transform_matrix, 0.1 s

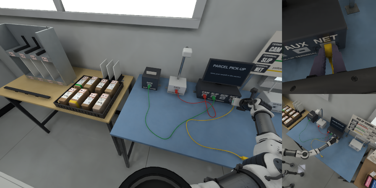R 936 -426 52, 77 1 -63, 2 -100 1, 15. Base. Camera 249 24 628, 69 21 -69, 29 -96 0
matrix: 0.635 0.017 0.773 0.936 0.016 -1.000 0.008 -0.426 0.773 0.008 -0.635 0.052; gripper: 0.015
base: 0.000 0.000 0.000

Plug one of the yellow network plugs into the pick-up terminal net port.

matrix: 0.643 0.025 0.766 0.934 0.018 -1.000 0.018 -0.426 0.766 0.002 -0.643 0.053; gripper: 0.028
